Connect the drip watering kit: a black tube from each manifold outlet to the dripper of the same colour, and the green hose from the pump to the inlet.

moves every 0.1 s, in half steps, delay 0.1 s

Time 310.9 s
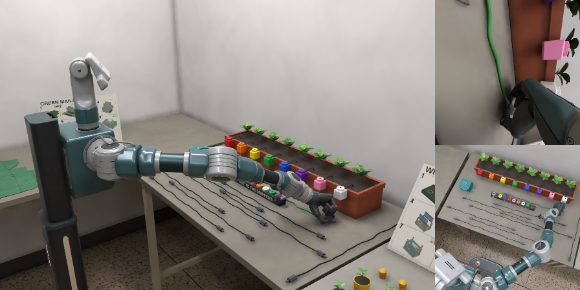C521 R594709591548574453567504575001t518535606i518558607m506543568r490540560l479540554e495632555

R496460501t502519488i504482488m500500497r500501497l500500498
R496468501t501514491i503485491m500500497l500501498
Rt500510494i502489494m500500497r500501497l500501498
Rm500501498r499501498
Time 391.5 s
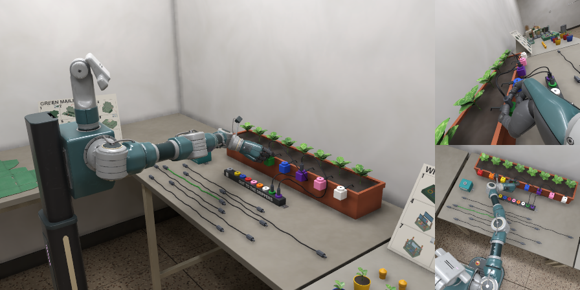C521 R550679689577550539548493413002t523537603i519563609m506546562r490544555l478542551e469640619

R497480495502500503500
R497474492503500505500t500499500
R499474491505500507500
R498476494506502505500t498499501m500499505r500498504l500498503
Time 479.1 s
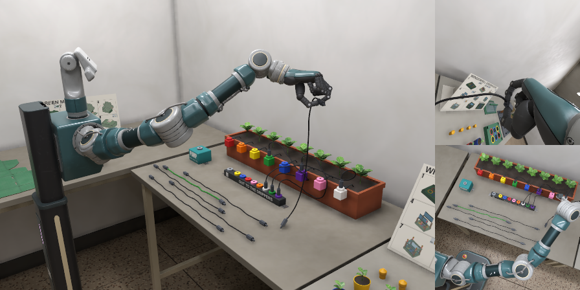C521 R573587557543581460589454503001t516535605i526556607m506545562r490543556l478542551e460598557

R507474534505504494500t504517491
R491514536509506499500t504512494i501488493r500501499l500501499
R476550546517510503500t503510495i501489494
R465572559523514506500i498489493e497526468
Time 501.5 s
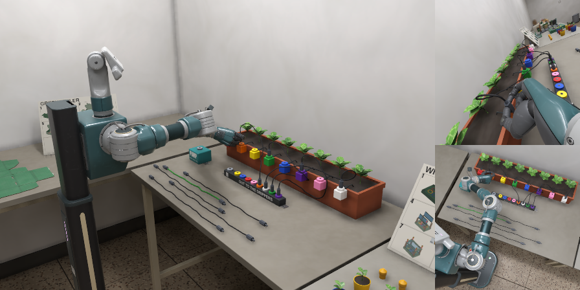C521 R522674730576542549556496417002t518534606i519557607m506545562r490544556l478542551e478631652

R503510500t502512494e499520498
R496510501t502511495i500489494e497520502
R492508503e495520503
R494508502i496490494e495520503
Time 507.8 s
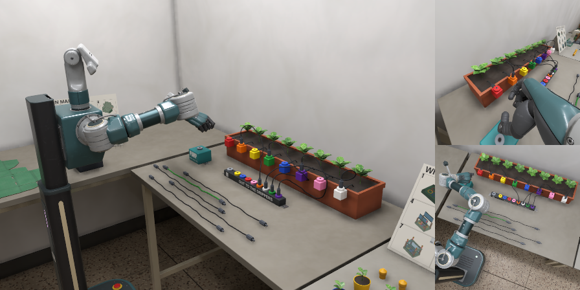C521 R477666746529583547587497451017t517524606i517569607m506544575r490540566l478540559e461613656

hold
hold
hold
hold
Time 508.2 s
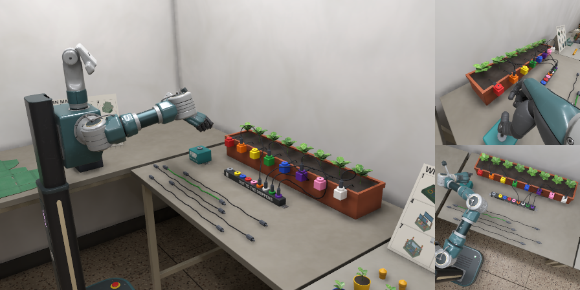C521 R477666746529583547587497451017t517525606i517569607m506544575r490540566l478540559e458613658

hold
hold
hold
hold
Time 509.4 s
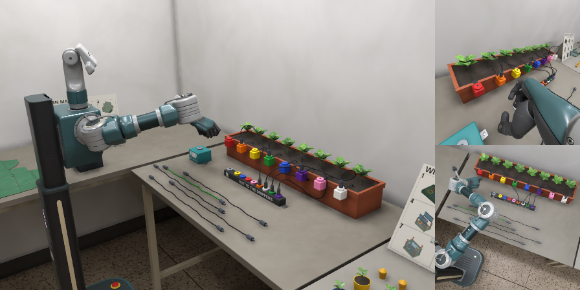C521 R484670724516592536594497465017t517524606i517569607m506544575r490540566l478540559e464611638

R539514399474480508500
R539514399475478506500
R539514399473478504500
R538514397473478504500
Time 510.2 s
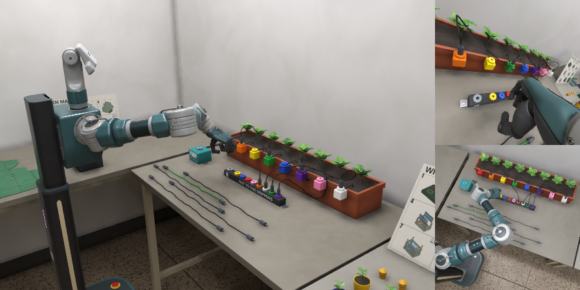C521 R499677681502600503600498495017t517524606i517569607m506544575r490540566l478540559e463611601

R539514399473480500500
R538516397472478498500
R536516399473478497500
R536514399475478496500
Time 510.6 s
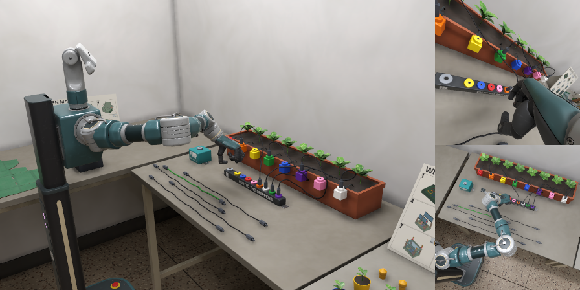C521 R507680659503599485600499510017t517524606i517569607m506544575r490540566l478540559e458614587

R537514400475480496500e469514441
R539514399474480494500e468522444
R539516399473478492500e466530445
R538516397474478491500e462536443
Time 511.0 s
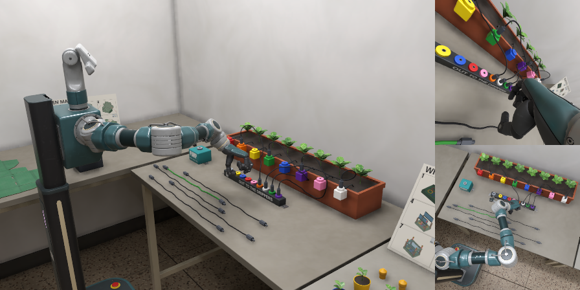C521 R515683638509595469597499524017t517524606i517569607m506544575r490540566l478540559e451618575

R537518396474478491500e462530449
R536518399476480490500
R536524401475478488500
R536528401475478488500
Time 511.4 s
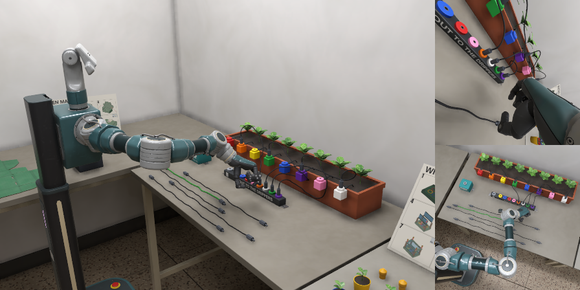C521 R523687616519587455592499539017t517525606i517569607m506544575r490540566l478540559e444624565

R534534405476480487500
R531538412479482488500
R524542429485484489500
R516544450490488492500
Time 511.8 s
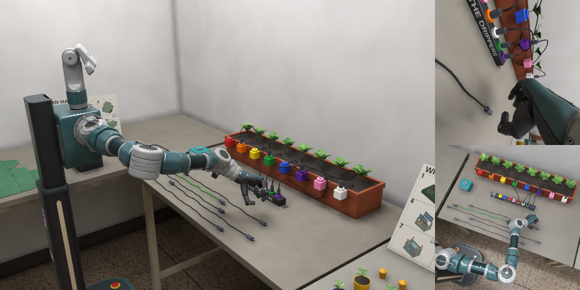C521 R530694597533577445586500551017t517525606i517569607m506544575r490540566l478540559e437628558

R508538473494494495500
R504528488
R499514498
R498504501
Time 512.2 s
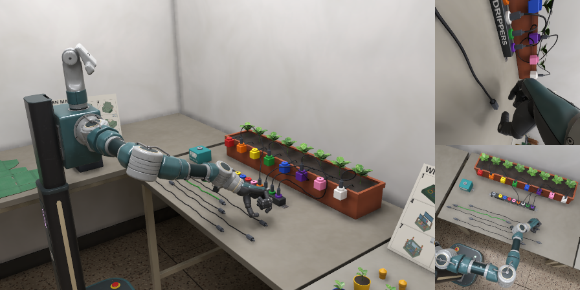C521 R532701591537574444584500555017t517525606i517569607m506544575r490540566l478540559e436629557

hold
hold
R497498500
hold
hold
R498496501
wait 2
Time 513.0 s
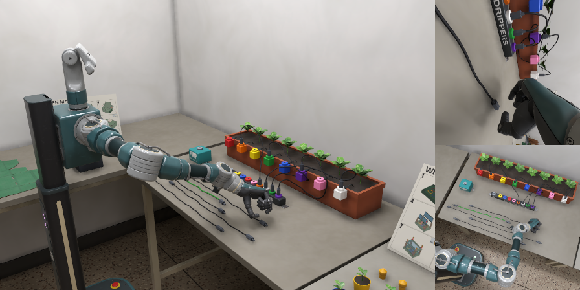C521 R532701591537574444584500555017t517525606i517569607m506544575r490540566l478540559e436629558

hold
R499506498
R499516498500498503500
R499526498
R499530498500498503500
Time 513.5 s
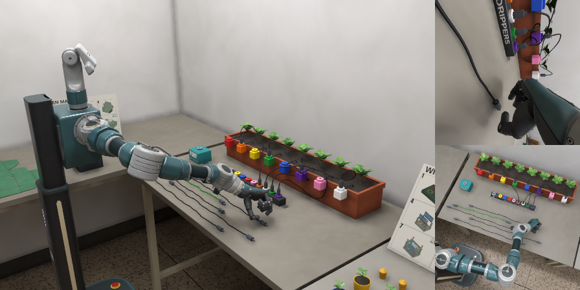C521 R533704591536574444583501555017t517525606i517569607m506544575r490540566l478540559e437629558

R499528498
R497524500498500501500
R498516501
R497512500
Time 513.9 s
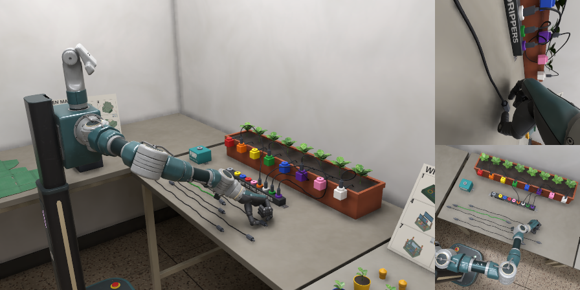C521 R533709591536574443583502555017t517524606i517569607m506544575r490540566l478540559e439629560

hold
R496502501
Ri500500501
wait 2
R497502500t500505500i500495500
hold
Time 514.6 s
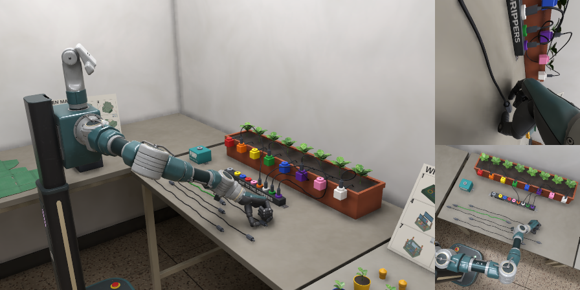C521 R533710591536574443583502555017t517525606i517569607m506544575r490540566l478540559e440630561

hold
R496502498i500495500
hold
Rt500502500i500496501
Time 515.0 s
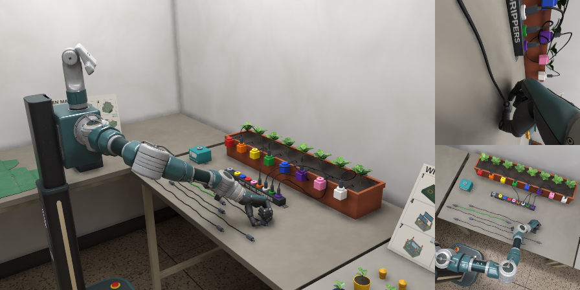C521 R533710591536574444583502556010t517529606i518565607m506544575r490540566l478540559e440630561

Rt500502500i500496501
Rt500503500i500496500
Rt501503500i501495500
Rt501503500i501495500
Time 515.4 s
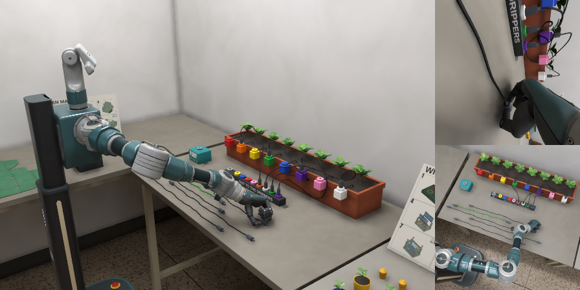C521 R533710591536574444583502556006t517532606i518561608m506544575r490540566l478540559e440630561

Rt501508496i501491496m500500498r500501499l501500499
Rt502518489i503483489m500500497r500500497l501500498
Rt504525483i506477482m500500497l501500497
R496500498m500500497r500500497
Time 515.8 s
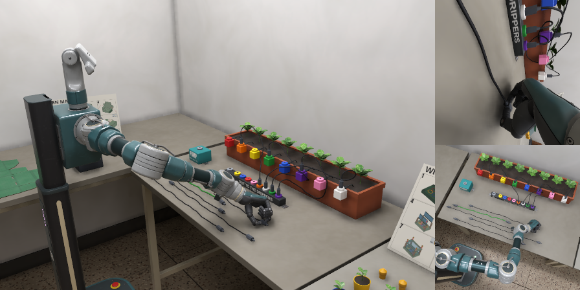C521 R533710591536574444583502556003t517534606i518559607m507544573r490540565l479540559e440630561

R494492499t504524485i505476484m500500497r500500497l501500498
R496482498t503524485m500500497r500500497l500500498
R497468500t501522486i505478485m500500497r500500497l500500498
R498460501t500518488i504481487m500500497r500500497l500500498
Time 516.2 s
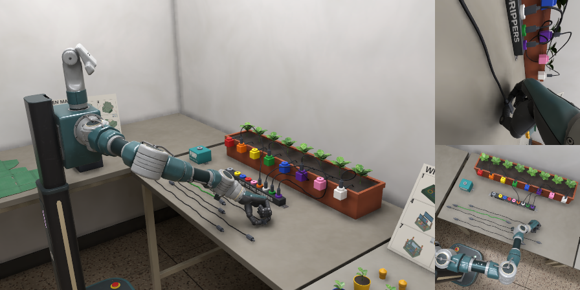C521 R533709591536574443583502555000t520536605i518558607m507544569r490540561l479540556e439630560

R497470502t499514491i503485490m500500497l500501498
R496486501t499510495i502488493m500500497r500501497l500501498
Rm500500497l500501498
Rm500500497l500501498
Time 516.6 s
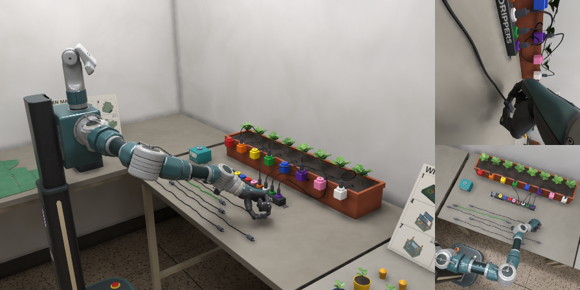C521 R533704591536574443583502555001t518535605i518558608m507544565r490540558l479541553e437629558

R498498501
Rt500511494m500501499r499501499l500501499
hold
R498498501
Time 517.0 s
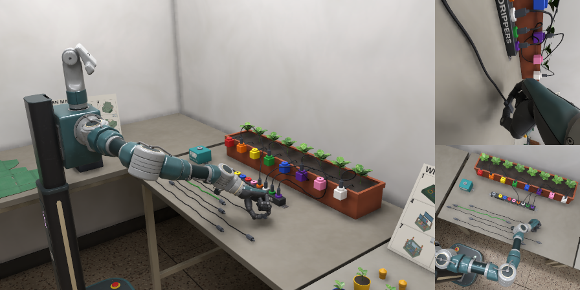C521 R533704591536574443583502555001t518534606i518558608m507544563r490541557l478542551e437629558

Rr500502500
hold
hold
R497482510501502502500
R495468518505506504500
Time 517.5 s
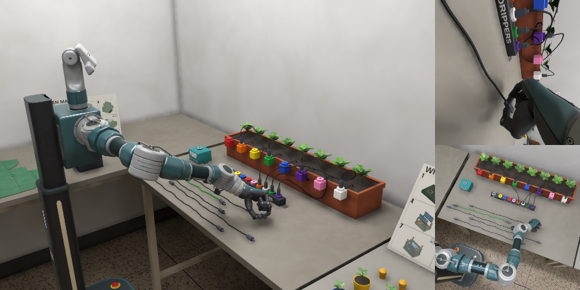C521 R533704591536574443583502555002t518534606i518558608m507545562r490543556l478542551e437629559

R497458524512516506500
R496462525519526509500
R496460530527534510500
R494462533531540513500
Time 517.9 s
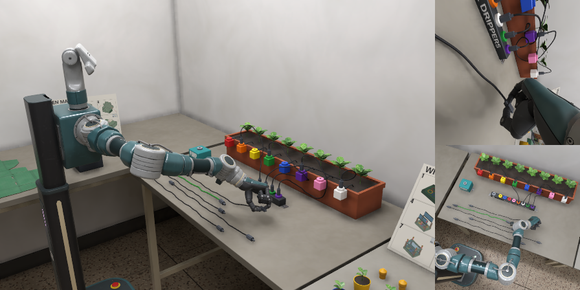C521 R533697595527580446588502547002t518534606i518558608m507545562r490543556l478542551e438628560

R495462538534542510500
R494466543535542507500
R492470545533540506500
R493472546534540503500
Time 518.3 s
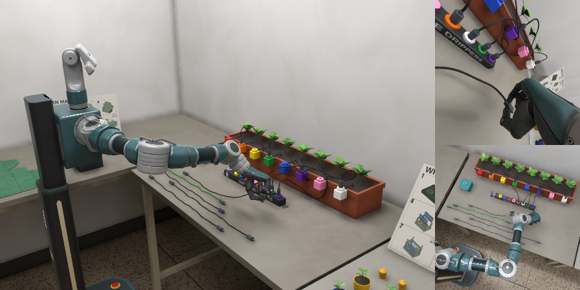C521 R531691603508592461598500521002t518534606i518558608m507545562r490543556l478542551e442626563

R492476547536540502500
R491480550536542499500
R491484550535542495500
R491486553534540493500
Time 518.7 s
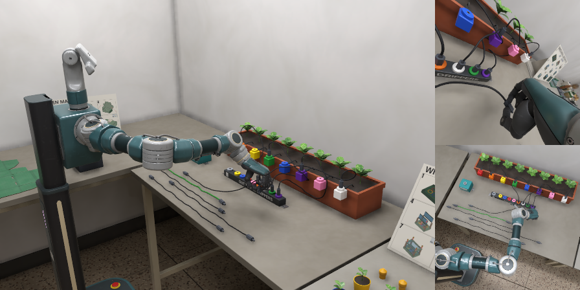C521 R530686613499599484600499492002t518534606i518558608m507545562r490543556l478542551e445625567

R490488551535540490500
R488488552534540489500
R486490554533542484500
R485490555532540483500
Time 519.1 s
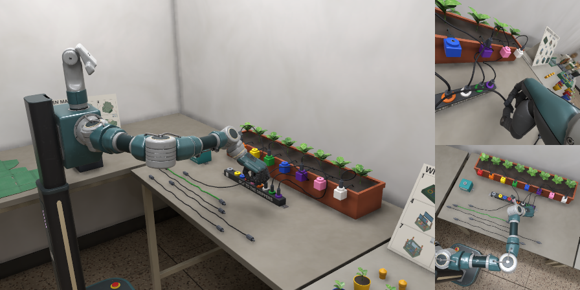C521 R529684625505600507593498464002t518534606i518558608m507545562r490543556l478542551e447624569

R485494552531540481500
R485494552529540479500
R485496555527542476500
R483496556526542474500
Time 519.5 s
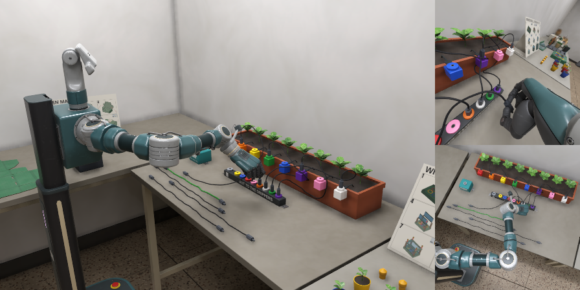C521 R528683636523594524579496439002t518534606i518558608m507545562r490543556l478542551e450625572

R483498556525542473500
R482498554524540471500e532500556
R483502556520540469500e536506565
R483502556519540467500e538512581
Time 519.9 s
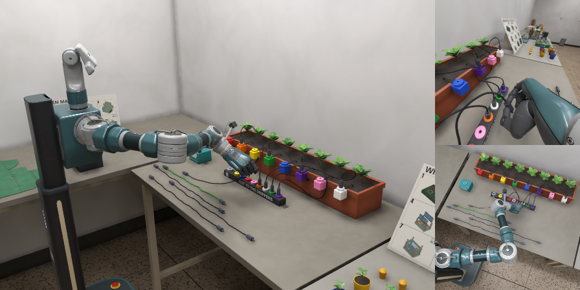C521 R526682647548583528557495418002t518534606i518558608m507545562r490543556l478542551e456626581

R486508556516542467500
R489512554513542466500
R492518552510540466500e528524610
R496526547507536468500e522512614
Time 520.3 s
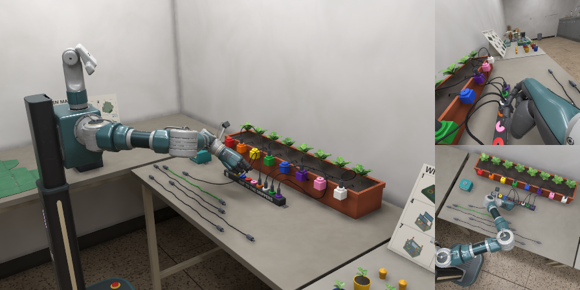C521 R525683658572566519531494405002t518534606i518558608m507545562r490543556l478542551e464629599

R505532538503530473500e514508610
R512538531503522480500e506514589
R514534520502512489500e501510560
R511528509e500508534
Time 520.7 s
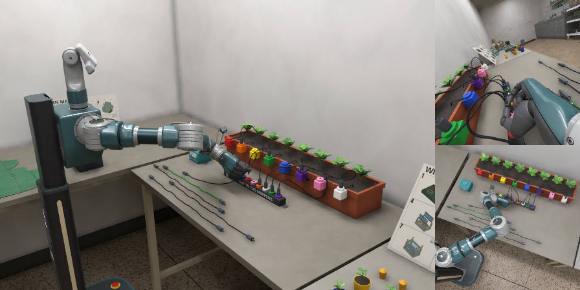C521 R527689666586551504509493401002t518534606i518558608m507545562r490543556l478542551e467632620

R504514502t500512494i503487491
Rt500511495i503488492
hold
hold
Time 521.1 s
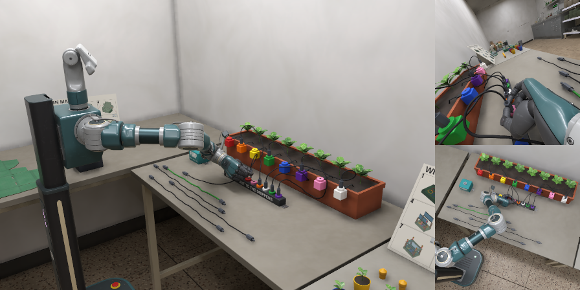C521 R529693667587549502507493400002t518534606i518558608m507545562r490543556l478542551e467633624

hold
R504502495
R509506489
R511508485
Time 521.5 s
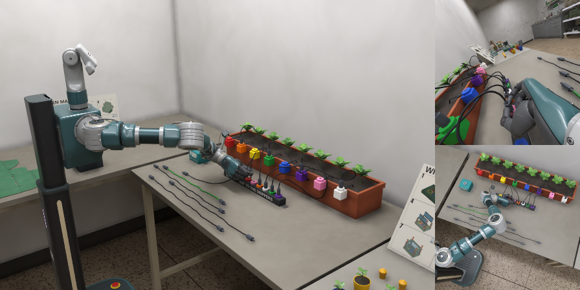C521 R529693667587549502507493400002t517534606i518558608m507545562r490543556l478542551e467633624

R510506486503500500500
R506508488
R504510492
R499510498
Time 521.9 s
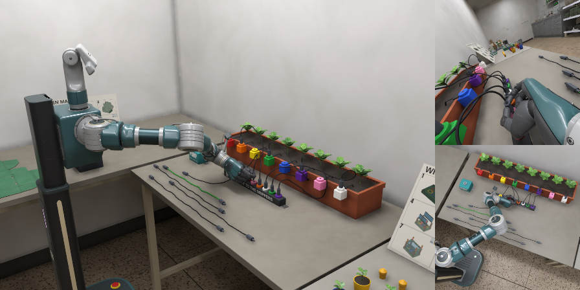C521 R532694664587549503507494400002t517534606i518558608m507545562r490543556l478542551e467633622

R498510504
R496510505
R496512505t501513493i503486490
Rt501516492i503483488
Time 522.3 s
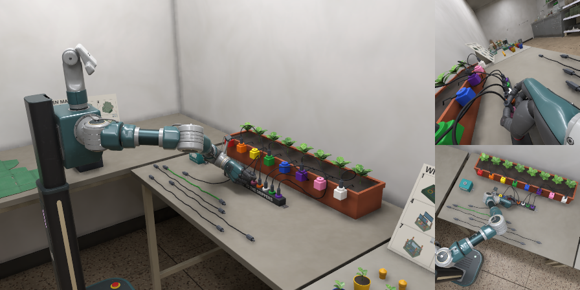C521 R532696664587549503507494400002t517534606i519558607m507545562r490543556l478542551e467634623

Rt502518490i504481486
Rt502521489i504479485
Rt502523486i504477482
Rt503524486i505476481
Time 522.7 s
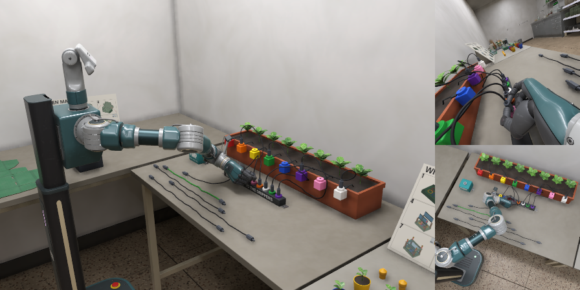C521 R532696664587549503507494400001t518535605i519558607m507545562r490543556l478542551e467635623

R495508503
R495510503
R493518507
R491524509
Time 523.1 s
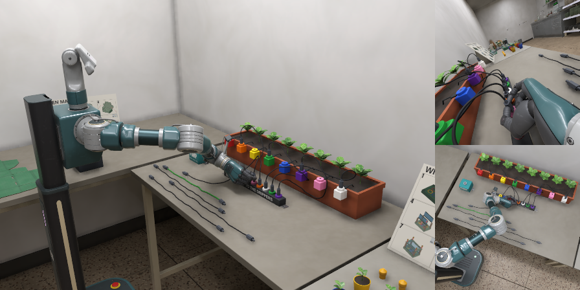C521 R532697664587549503507494400001t518536605i519558607m507545562r490543556l478542551e467635623

R492528510
R491530511
R492534513t502522485i505475481
R492536513
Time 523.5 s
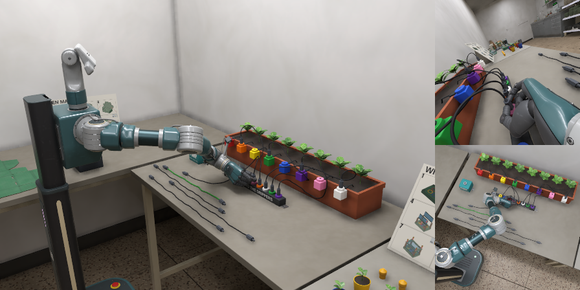C521 R532698664588548502506494400000t520538604i519560608m507545562r490543556l478542551e467636625

hold
hold
Rt499518489
hold
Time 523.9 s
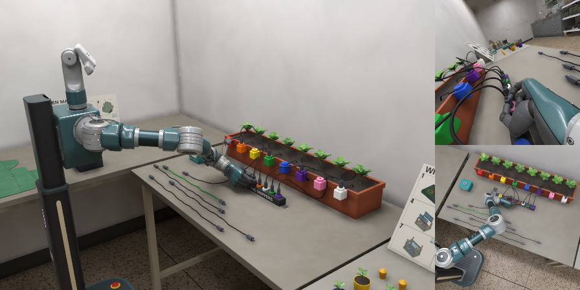C521 R532700665587548502506494400000t522540602i519562608m507545562r490543556l478542551e467638626

hold
R492514506
R492506503
R493498500
R493492497
R494492499
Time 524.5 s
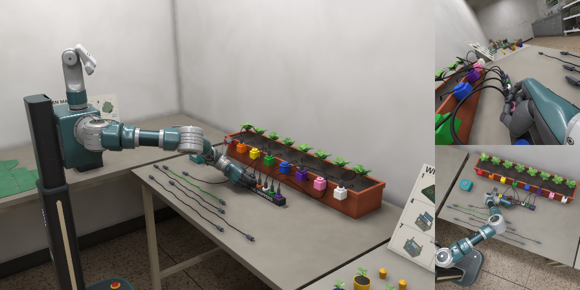C521 R532700665587549503507494400000t521540603i519561608m507545562r490543556l478542551e467637625

R494492499t501519487
hold
hold
R494496502t501512493i503484491
Rt500501499i500498499
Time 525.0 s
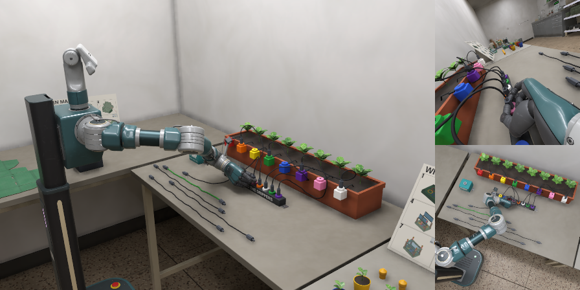C521 R532699664587550503507494400000t520539604i518561608m507545562r490543556l478542551e467636624

Rt500499500i500501500
Rt500499500i500501500
R497498500t500499500i500501499
R497496500t500498500i500502499
R489486498t499490501i500507498m500499504r500499502l500499501
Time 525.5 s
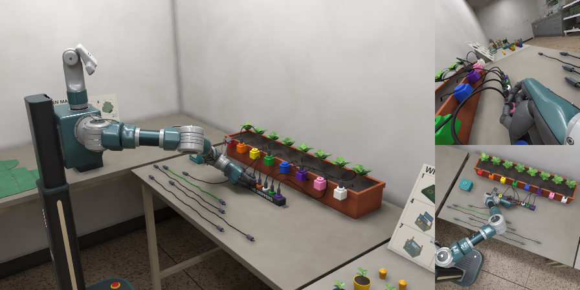C521 R532699664587549503507494400002t520537604i518563609m507545562r490543556l478542551e467636624

R480474499498502501500t498488501i500507498m500498507r500498506l501498505
R473458500500502503500t498490502i500504499m500499508r500499504l500498504
R470444502499504506500t498496501m500500506r500497504l501498504
R471426508500508510500t499499501m500500505r500498504l500499504
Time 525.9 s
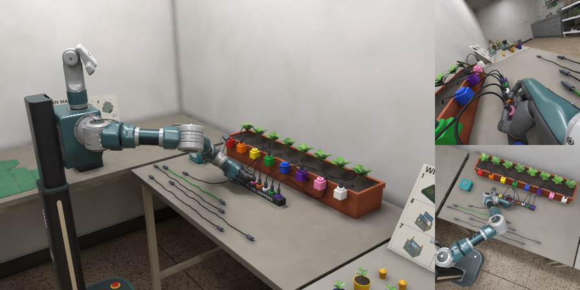C521 R529695664586550502506494400016t518526605i518570607m507543569r490541561l478540555e467633622

R476418512500510517500l501499504
R485414518499512520500l500500503e498434514
R493418517499514523500r500501501e496434525
R499426520499512520500r500501501
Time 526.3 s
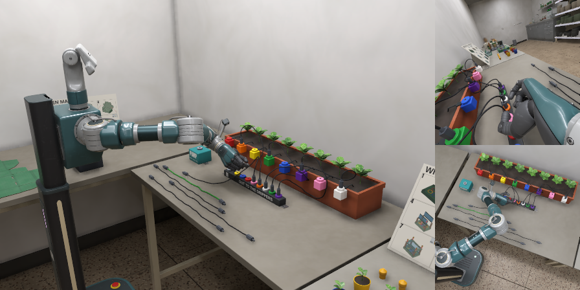C521 R524680666581559497501495400016t517525606i518570607m507543574r490539565l479539559e467624621

R502442516501510519500r500501501e496464525
R502458510500508514500e495468521
R501470509500506510500e495474521
R499486506
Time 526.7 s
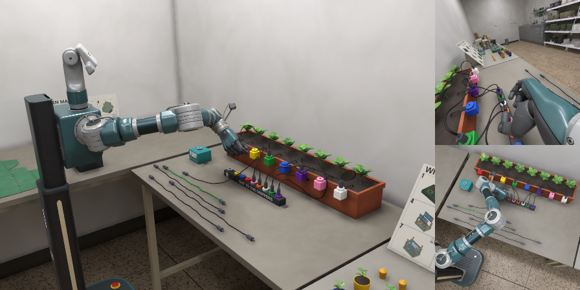C521 R524668669572569492494495400016t517525606i518570607m507543574r490540566l478539559e466614626

hold
R497498500
hold
hold
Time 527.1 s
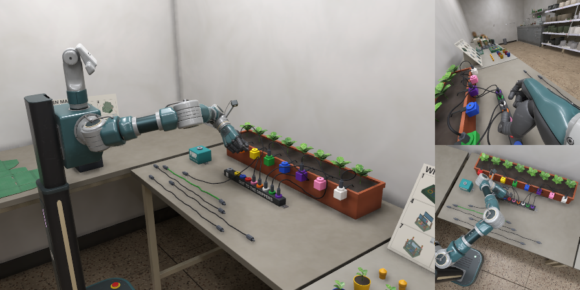C521 R525666670570571491493494400016t517525606i518570607m507543574r490540566l478539559e466612627

hold
B501500500
B507507500
B516517501
B525527501
